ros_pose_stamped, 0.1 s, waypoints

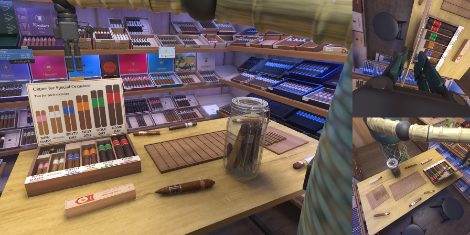R 1012 -23 1077, 0 -1 -100, -95 31 0, 26. Base. Camera 156 228 1189, 70 -62 -36, -66 -76 1
pose: {position: {x: 1.0120, y: -0.0230, z: 1.0769}, orientation: {x: 0.585, y: -0.811, z: 0.003, w: 0.000}}
gripper: {position: 0.0260}
base: {forward: 0.0000, left: 0.0000, turn_left: 0.000}

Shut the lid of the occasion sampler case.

pose: {position: {x: 1.0109, y: -0.0228, z: 1.0605}, orientation: {x: 0.586, y: -0.811, z: 0.004, w: 0.000}}
gripper: {position: 0.0140}
